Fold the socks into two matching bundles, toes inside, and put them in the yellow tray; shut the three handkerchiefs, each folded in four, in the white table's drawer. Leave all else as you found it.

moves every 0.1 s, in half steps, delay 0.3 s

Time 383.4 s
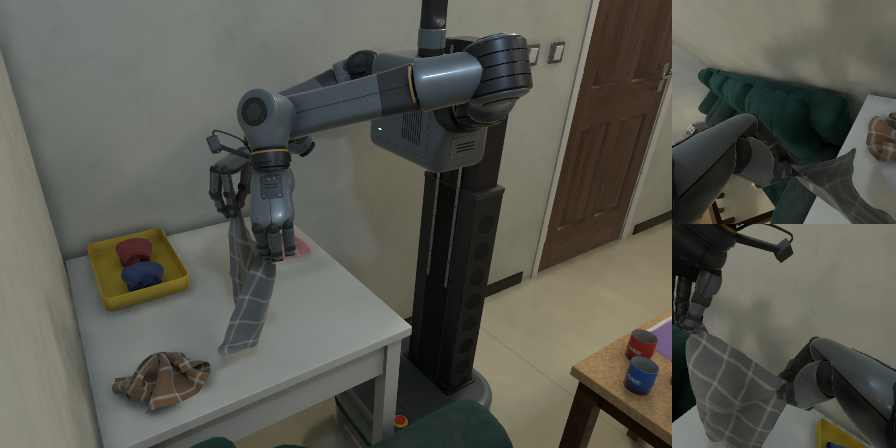C527 R448603466493593463425471440000t514544623i524550625m506552627r487548621e452585586 L473603423504596526481475595000t514458623i524450625m506450626r487452621e557531435

L501500498520470494500
L502500497520470494500
L502500497518470494500
L502500497518470494500
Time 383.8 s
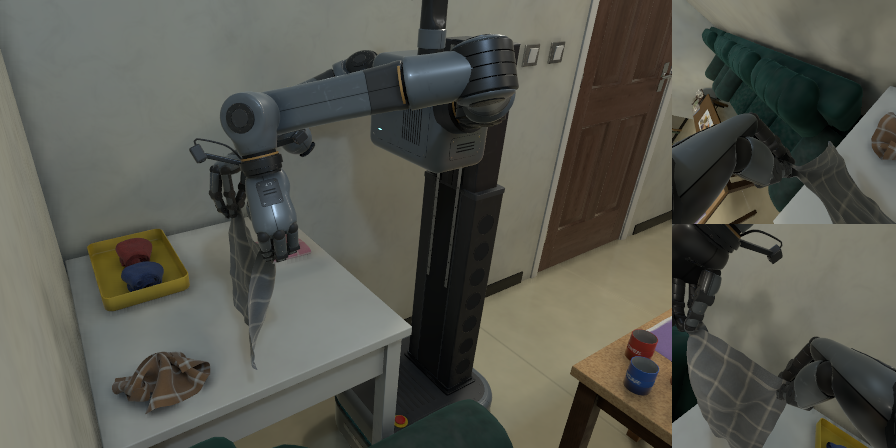C527 R448603466493592463425471440000t514544623i524550625m506552627r487548621e452585586 L474603423501592540458464583000t514458623i524450625m506450626r487452621e552531436

L502502497517470496500
L502502497515468495500
L504500498512466496500
L504500498512466496500
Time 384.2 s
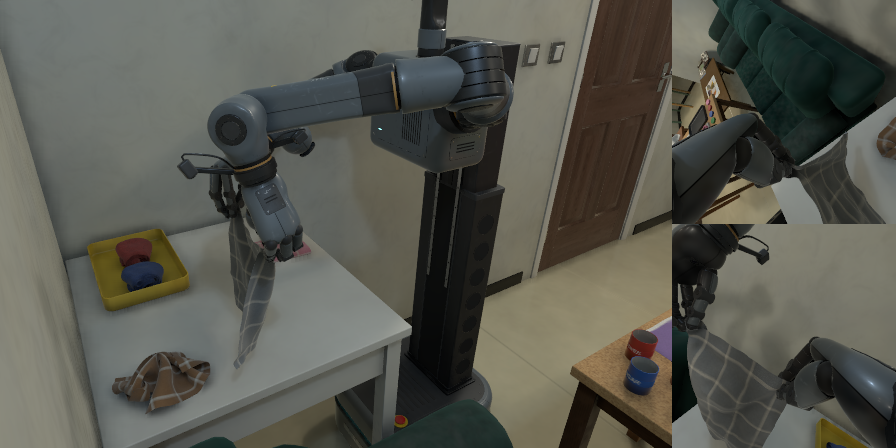C527 R448603466493593463425471440000t514544623i524550625m506552627r487548621e452585586 L474603423494586551439456566000t514457623i524450625m506450626r487452621e549534436

L504500498512466496500
L504500498511468497500e497500501
L504500498511468497500
L503500499511474497500
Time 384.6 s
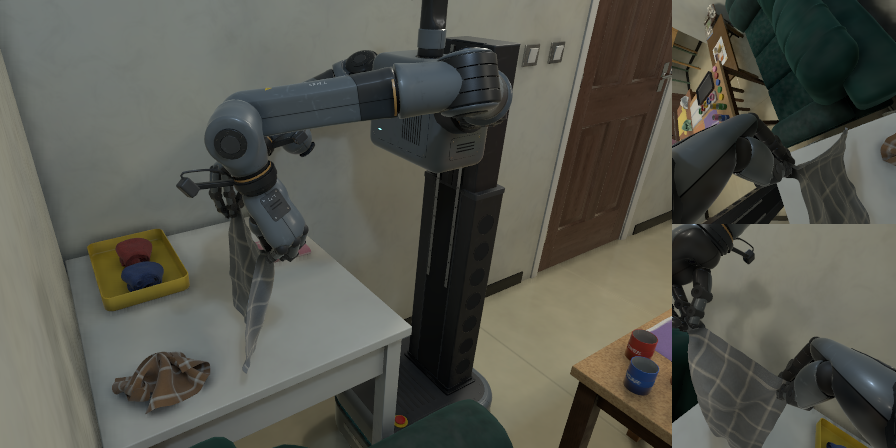C527 R448603466493593463425471440000t514544623i524550625m506552627r487548621e452585586 L474603422484582555425453547000t514457623i524450625m506450626r487452621e548535436

L503500499508482498500
L503500499503490499500
hold
hold
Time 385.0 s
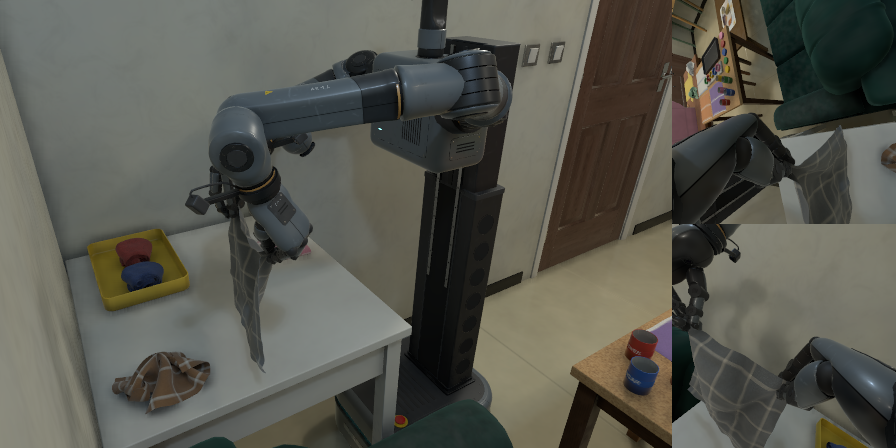C527 R448603466494593463425471440000t514544623i524550625m506552627r487548621e452585586 L474603422473578557416452526000t514457623i524450625m506450626r487452621e548536436

hold
hold
hold
hold
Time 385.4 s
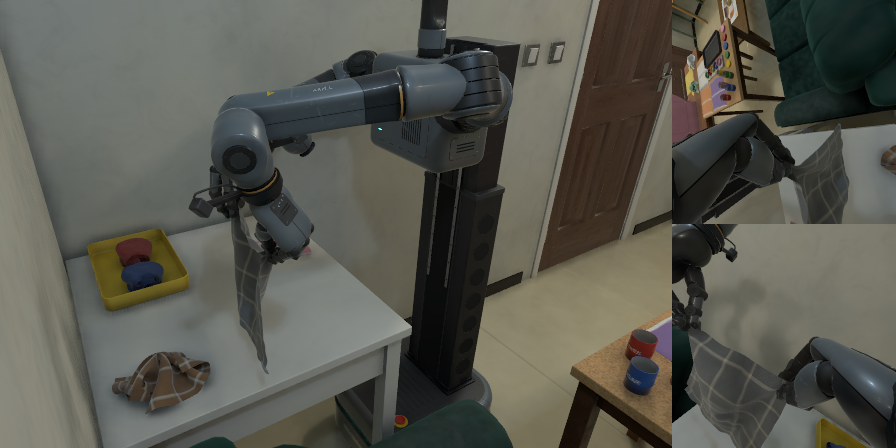C527 R448603466493592463425471440000t514544623i524550625m506552627r487548621e452585586 L474603422472578557415452523000t514457623i524450625m506450626r487452621e548536436

hold
hold
hold
hold
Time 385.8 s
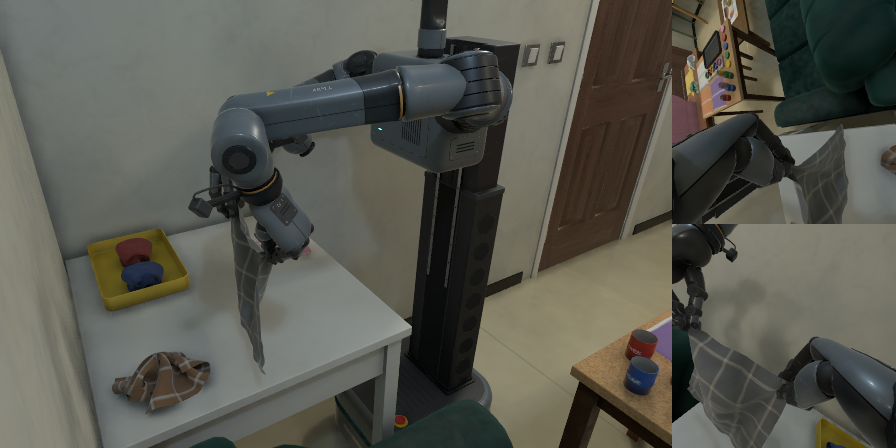C527 R448603466493593463425471440000t514544623i524550625m506552627r487548621e452585586 L474603422472578557415452523000t514457623i524450625m506450626r487452621e548536436

hold
hold
hold
hold
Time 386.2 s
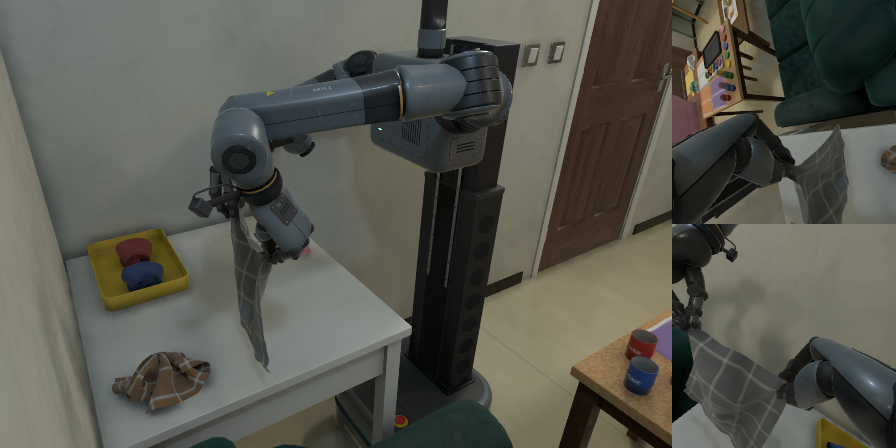C527 R448603466493593463425471440000t514544623i524550625m506552627r487548621e452585586 L474603422472578557415452524000t514457623i524450625m506450626r487452621e548536436

hold
hold
hold
hold
